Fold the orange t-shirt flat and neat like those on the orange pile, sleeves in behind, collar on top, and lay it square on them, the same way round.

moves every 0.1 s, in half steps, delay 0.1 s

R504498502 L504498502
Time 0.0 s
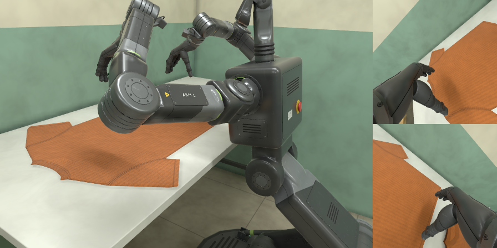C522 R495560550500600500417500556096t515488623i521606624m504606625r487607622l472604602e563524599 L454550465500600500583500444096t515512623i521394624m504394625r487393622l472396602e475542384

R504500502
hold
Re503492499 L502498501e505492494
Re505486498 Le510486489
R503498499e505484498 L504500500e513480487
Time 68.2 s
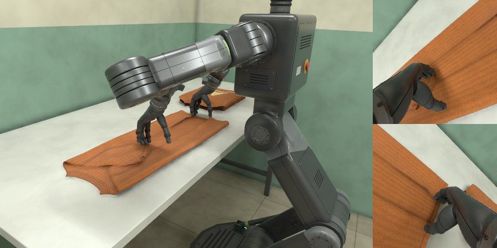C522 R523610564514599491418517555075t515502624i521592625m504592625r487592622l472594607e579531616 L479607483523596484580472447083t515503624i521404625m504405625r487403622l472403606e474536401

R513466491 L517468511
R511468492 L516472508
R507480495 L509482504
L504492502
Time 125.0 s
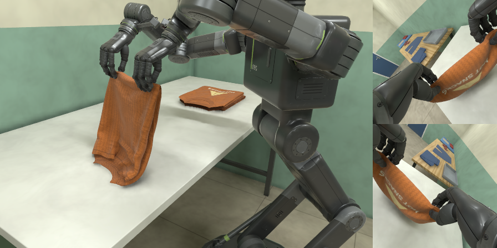C522 R445547485497600495439494421004t517539623i521559625m504558625r487554622l472555609e494537565 L475547449495600497586506550004t517460623i521439626m504442625r487446622l472445609e514489385

R495444488 L493444487502500496500
R495446488503500499500 L495448488
R496450491503500499500 L497452492501500498500
R499458493 L499458493501500498500
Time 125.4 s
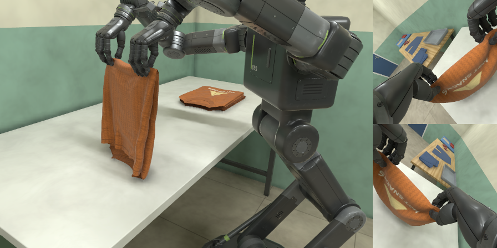C522 R443538483498600497439496421004t517539623i521559625m504558625r487554622l472555609e491532561 L473538447497600498586504550004t517460623i521439626m504442625r487446622l472445609e516486384

R501462494503502499500 L500462491
R501462494 L498462490503502499500
R502462492503502499500 L499464493
R502462492 L499464493501502498500e513480497
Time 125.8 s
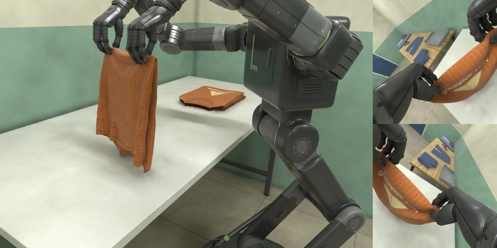C522 R443529483499600499438498421004t517539623i521559625m504558625r487554622l472555609e488527557 L472529446498600499587502550004t517460623i521439626m504442625r487446622l472445609e518484382

R501462494503500499500 L500462491501500498500e518468500
R501464494 L502464492501500498500e521466499
R503478495501500498500 L500476496e513478500
R503492499 Le506490501
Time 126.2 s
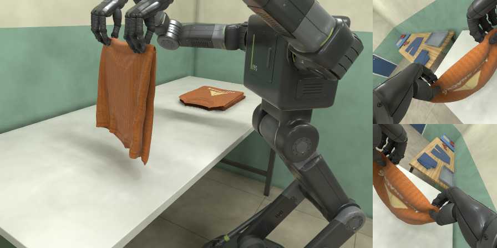C522 R442522481500600500438500422004t517539623i521559625m504558625r487554622l472555609e487522553 L472522444499600500587501549004t517460623i521440626m504442625r487446622l472445609e521478382

L503498499
L503498499
hold
hold
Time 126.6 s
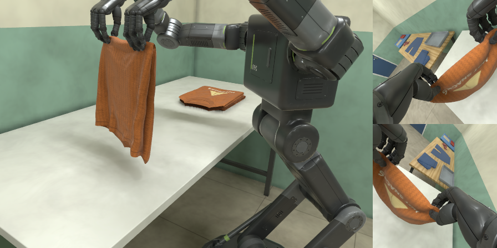C522 R442521481500600500438500422004t517539623i521559625m504558625r487554622l472555609e487521553 L472521444500600500587500549004t517460623i521440626m504442625r487446622l472445609e522477382

R504496497
hold
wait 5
R512496495500506500500 L504498488500506500500
R519496489500512500500 L504496478500512500500
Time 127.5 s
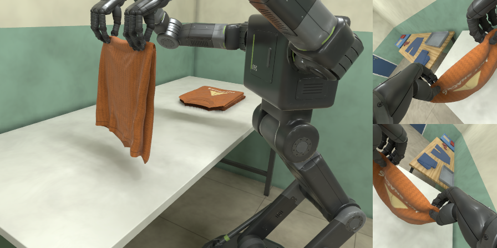C522 R443521481501600500436500423004t517539623i521559625m504558625r487554622l472555609e487521553 L472521444500600500588500548004t517460623i521440626m504442625r487446622l472445609e523477381

R526496484502516501500 L507496468500516500500
R529496481502516501500 L506496465500518500500
R533496478500520500500 L505496462500520500500
R536494478500522500500 L504496460500520500500
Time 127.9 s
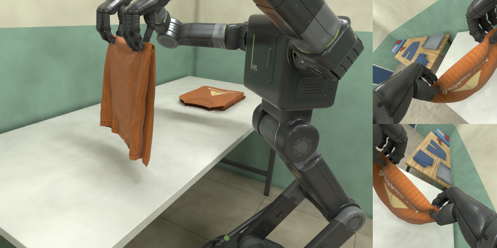C522 R448521478500600500429500430004t517539623i521559625m504558625r487554622l472555609e486521553 L472521438500600500593500538004t518460623i521440626m504442625r487446622l472445609e525479375

R537494476500522500500 L503496457500522500500
R540494473500524500500e495482484 L503496457500524500500
R544496470500526500500e496472489 L504496455500526500500
R546494469500528500500e497460487 L503494454500528500500
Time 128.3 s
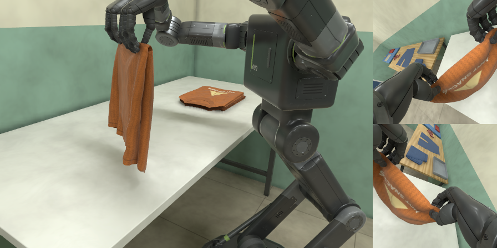C522 R455520473500600500418500443004t516539623i521559625m504558625r487554622l472555609e485519550 L473521429500600500598500522004t518460623i521440626m504442625r487446622l472445609e530483364

R547496468500528500500e497452479 L503494454501528498500
R548494466500528500500e496448476 L503494457502528501500
R549496464500528500500e501438471 L502496456502528501500
R549496464500528500500e503434466 L501496458500530500500
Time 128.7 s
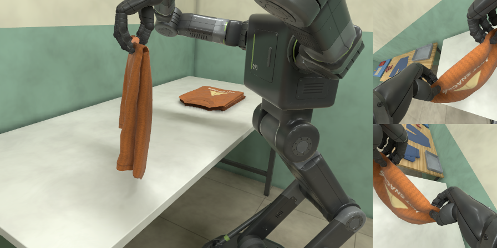C522 R465520466500600500408500462004t516539623i521559625m504558625r487554622l472555609e485509546 L473520419500600500600500501004t518460623i521440625m504442625r487446622l472445609e538488354

R547494463501528498500m500495498e508426462 L502494461500528500500
R547494463501528498500e511428461 L503496463500528500500
R545494464500528500500e512434457 L502494465500526500500
R544496466500526500500e515440452 L501496467500526500500
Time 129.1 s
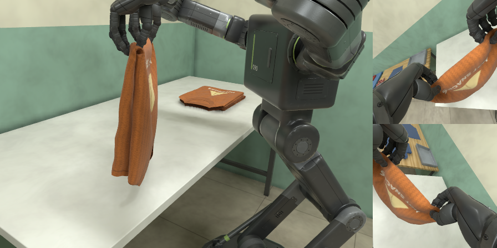C522 R475519458500600501402500481004t515539623i521559625m504558625r487554622l472555609e486494539 L473520411500600501598500480003t519459623i521440625m504442625r487446622l472445609e544494348

R538494468500524500500l500499500e517444453 L503494472500524500500
R537496469500522500500r501498500e520448452 L501496476500522500500
R535496470498520499500e524448456 L502494479499520502500
R531496473498518499500e527452460 L503496481499518502500
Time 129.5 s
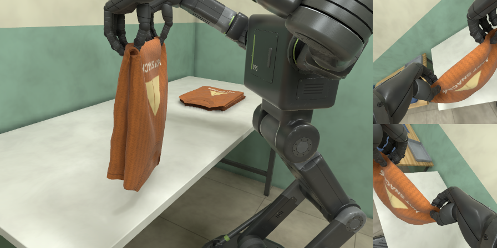C522 R484519449501600500400501501004t515539623i521559625m504558625r487554622l472554609e492479526 L473519403500600501593500462003t519459623i521440625m504442625r487446622l472445609e548499344

R527494478500516500500r500499499e527456464 L503494486500516500500
R524496483500514500500e527460469 L502496487500514500500
R513496491e518474482
R505498498 L502498501
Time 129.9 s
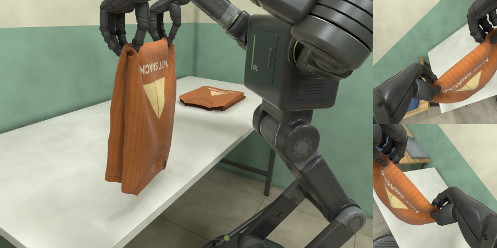C522 R488519445501600500401501510004t514539623i521559625m504558625r487554622l472554609e497471520 L473519400500600501589501454003t519459623i521440625m504442625r487446622l472445609e550500343

R503498504500500500500
hold
hold
L502496501500502500500
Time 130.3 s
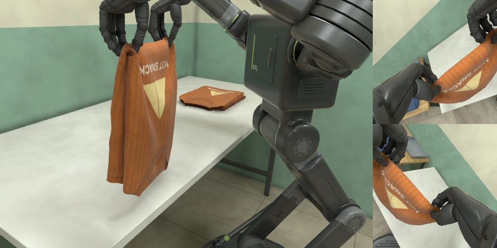C522 R488519445501600500401501510004t514539623i521559625m504558625r487554622l472554609e497471520 L473519400500600501589501454003t519459623i521440625m504442625r487446622l472445609e550500343

R503496504
hold
L503498504
hold
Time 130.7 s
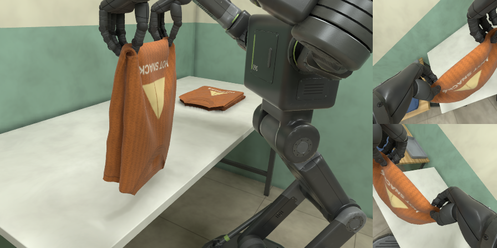C522 R488519445501600500401501510004t514539623i521559625m504558625r487554622l472554609e497471520 L473519400500600501588501453003t519459623i521440625m504442625r487446622l472445609e550500343

hold
hold
hold
hold
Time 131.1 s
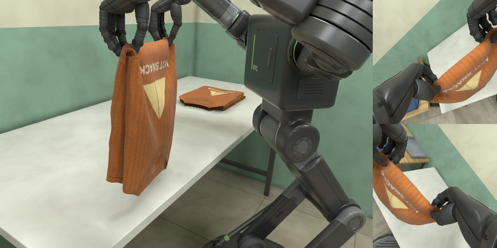C522 R488519445501600500401501510004t514539623i521559625m504558625r487554622l472554609e497471520 L473519400500600501588501453003t519459623i521440625m504442625r487446622l472445609e550500342

hold
hold
B500500499
B501498494
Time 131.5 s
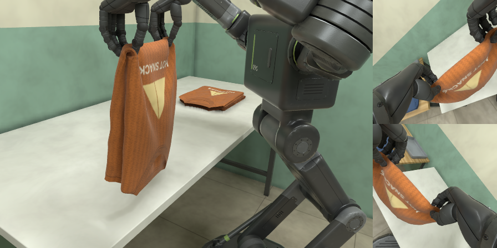C522 R488519445501600500401501510004t514539623i521559625m504558625r487554622l472554609e497471520 L473519400500600501588501453003t519459623i521440625m504442625r487446622l472445609e550500342

B501495487
B502492479
B503490471
B504487464
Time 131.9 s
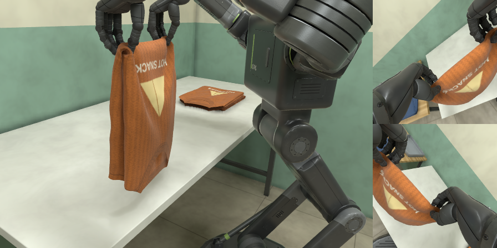C522 R487519451501600500401501515004t514539623i521559625m504558625r487554622l472554609e498471525 L469519407500600501586501449003t519459623i521440625m504442625r487446622l472445609e544500345

B504485457
B504482451
B505481445
B505479440
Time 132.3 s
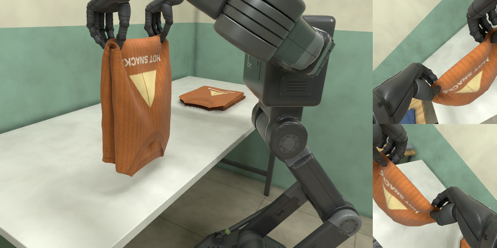C522 R482519470501600500404501528004t514539623i522559625m504558625r487554622l472554609e503471540 L458519429500600501578501438003t519459623i521440625m504442625r487446622l472445609e526500356

B505477434
B506474430
Ri499488496 B507473426
B506472422
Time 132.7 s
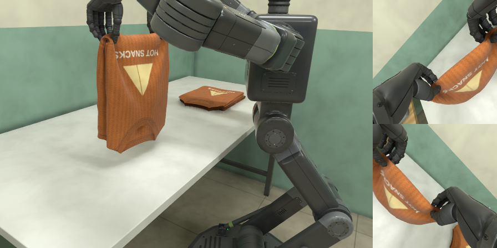C522 R480519503501600500413501549004t514539623i522558625m504558625r487554622l472554609e517471569 L448519468500600501562500422003t519459623i521440625m504442625r487447622l472445609e495500385

B506471418
Rt503518493i499488496 B506470416
Rm501494498 B507470416
Rr500498500 B507470415
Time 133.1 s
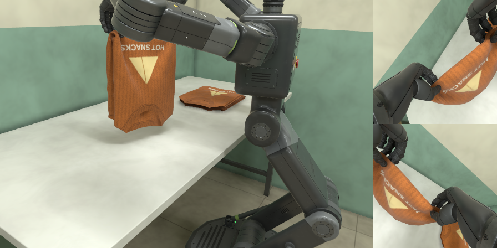C522 R485519534501600500425501566004t513539623i522558626m504558625r487554622l472554609e533471587 L446519507500600501544500410003t519459623i521440625m504442625r487447622l472445609e477500410

Ri498488496 B507470416
B506470415
Rl500499500 B506470417
Ri500487495 B506471418
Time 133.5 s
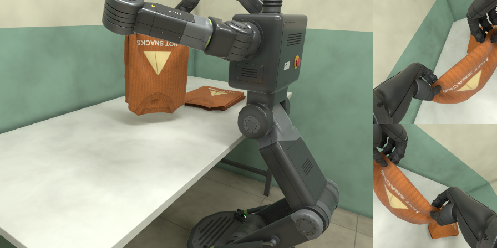C522 R499519567501600500444501583004t513539623i520558626m504558625r487554623l472554609e559471607 L455519551501600500520500402003t520459623i521440625m504442625r487447622l472445609e461500450

Rr500498499 B507472421
B506473425
B506474429
Rt505519492 B506476433
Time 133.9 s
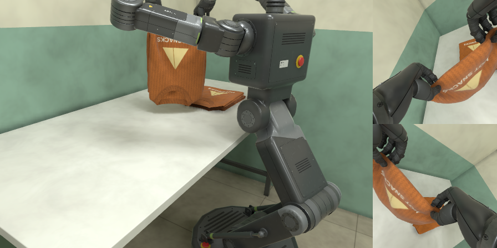C522 R523519597501600499467501595004t513539623i522557626m504558625r487554622l472553609e594471621 L475519592501600500494500400003t520459623i521440625m504442625r487447622l472445609e455500498

Rm500493497 B505479438
B505480443
B504482450
B504484456
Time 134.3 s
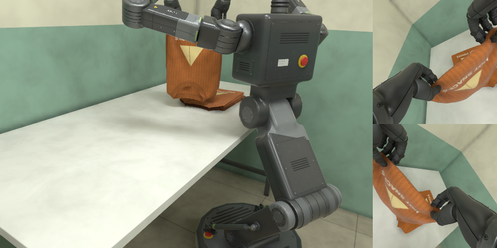C522 R540519611500600499482501598004t513539623i522557626m504558625r487554622l472553609e611471624 L492519614501600500479500402003t520459623i521440625m504442625r487447622l472445609e457500521

B503487463
B503490470
B503492477
B502495485
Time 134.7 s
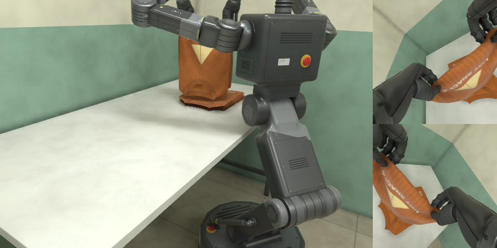C522 R553519620500600499493501600004t513539623i522557626m504558625r487554622l472553609e627471624 L506519627500600500469500405003t520459623i521440625m504442625r487447622l472445609e461500540

B501497493
hold
hold
hold
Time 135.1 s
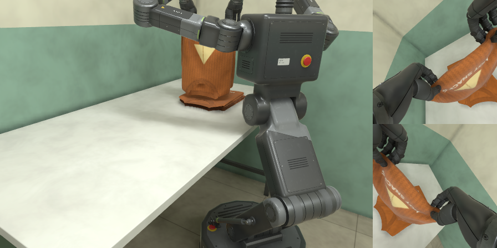C522 R555519621500600499495501600004t513539623i522557626m504558625r487554622l472553609e630471624 L508519630501600500467500406003t520459623i521440625m504442625r487447622l472445609e463500545

hold
hold
hold
hold
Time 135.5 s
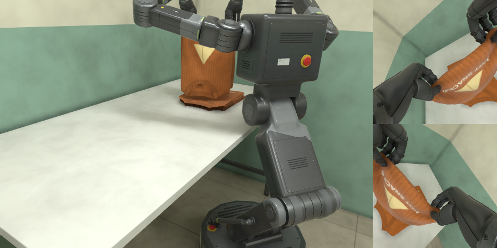C522 R555519621500600499495501600004t513539623i522557626m504558625r487554622l472553609e631471624 L508519630501600500467500406003t520459623i521440625m504442625r487447622l472445609e463500545

hold
hold
hold
hold
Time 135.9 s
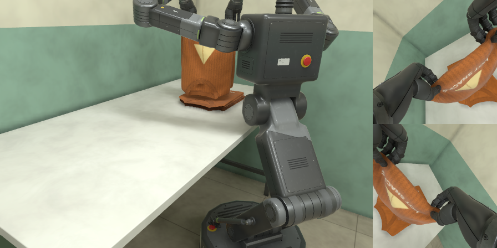C522 R555519621500600499495501600004t513539623i522557626m504558625r487554622l472553609e630471624 L508519630501600500467501406003t520459623i521440625m504442625r487447622l472445609e463500545

hold
hold
hold
hold
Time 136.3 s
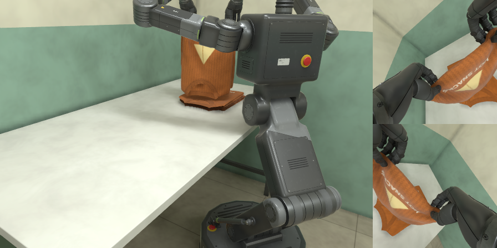C522 R555519621500600499495501600004t513539623i522557626m504558625r487554622l472553609e631471624 L508519630501600500467501406003t520459623i521440625m504442625r487447622l472445609e463500545

hold
hold
hold
hold
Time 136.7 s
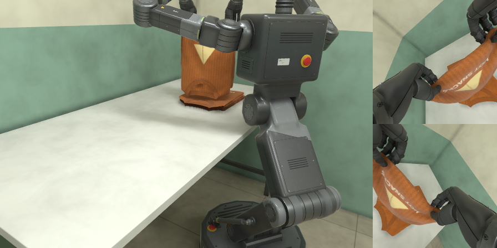C522 R555519621500600499495501600004t513539623i522557626m504558625r487554622l472553609e631471624 L508519630501600500467501406003t520459623i521440625m504442625r487447622l472445609e463500545

hold
hold
hold
hold
hold
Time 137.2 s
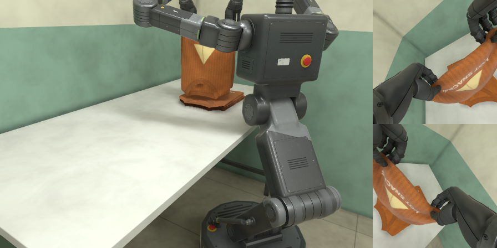C522 R555519621500600499495501600004t513539623i522557626m504558625r487554622l472553609e631471624 L508519630501600500467501406003t520459623i521440625m504442625r487447622l472445609e463500545

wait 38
Le502484492
Le504470484
Le504462478
Le506462479
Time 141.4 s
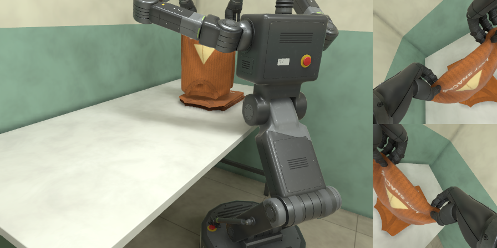C522 R555519621500600499495501600004t513539623i522557626m504558625r487554622l472553609e631471624 L508519630501600500467500406003t520459623i521440625m504442625r487447622l472445609e464495542

Le509458478
Le512458481
Le513458482
Le515458483
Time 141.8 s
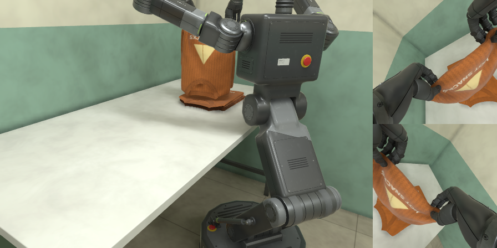C522 R555519621500600499495501600004t513539623i522557626m504558625r487554622l472553609e631471624 L508519630501600500467500406003t520459623i521440625m504442625r487447622l472445609e466486539

Le518456482
Le520456483
Le521458486
Le523458485
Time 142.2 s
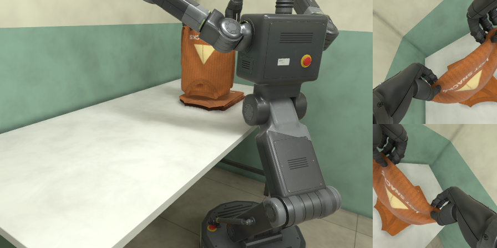C522 R555519621500600499495501600004t513539623i522557626m504558625r487554622l472553609e630471624 L508519630501600500467500406003t520459623i521440625m504442625r487447622l472445609e469479536

R501498494500502500500 L502498496e519470489
R495498487500504500500e488488488 L499496493499502502500e505492494
R490498479499506502500e482482482 L495496488496506503500e493510496
R488500474499508502500 L489498486496508503500e486518497
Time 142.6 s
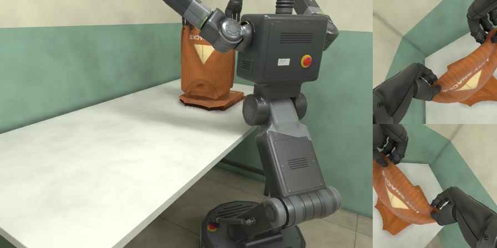C522 R554519620500600499497501600004t512539623i522557626m504558625r487554622l472553609e629470623 L508519629500600500466500406003t520459623i521440625m504442625r487447622l472445609e472473534

R486500471497510501500 L489498486497508501500e485522495
R485498468496510500500 L488498483497510501500e485522495
R484498465496510500500 L487498480496512503500e487520494
R481498462496512500500 L486496479496512503500
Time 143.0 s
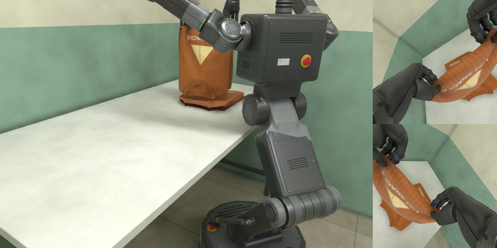C522 R550519613500600497503503600004t512539623i522557626m504558625r487554622l472553609e624468620 L505519625499600497459497409003t520459623i521440625m504442625r487447622l472445609e469478533

R478500458496512500500r501498499 L487498478495512502500
R477498457496512500500 L485498477495514502500
R477498457495514502500 L485498477496514503500
R477498457495514502500 L484498479496514504500
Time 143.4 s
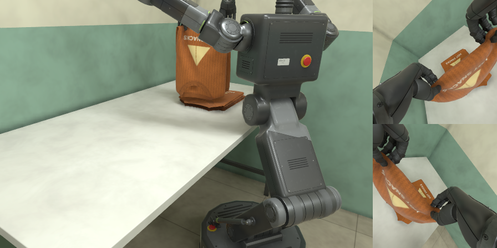C522 R545519604499600494513506599004t512539623i522557626m504558625r487554622l472553609e615467616 L501519621497600494451494413003t520459623i521440625m504442625r487447622l472445609e467481531

R477498457495514502500 L485498477496512504500
R476498459495512502500 L487498478496512503500
R478498460495512502500 L488498479496512503500
R480500463496512500500 L487498480496512503500
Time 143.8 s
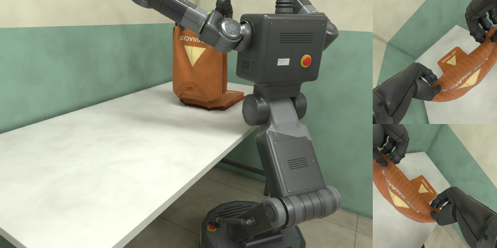C522 R539519595497599490522510597004t512539623i522557626m504558625r487554622l472553609e607467610 L497519616494600492443490418003t520459623i521440625m504442625r487447622l472445609e466483529

R483500467497510501500 L489498481496512503500
R484498470497508501500 L490498484496510503500
R486498475497508501500 L493498487496508503500
R490498479497508501500 L495498488497506501500
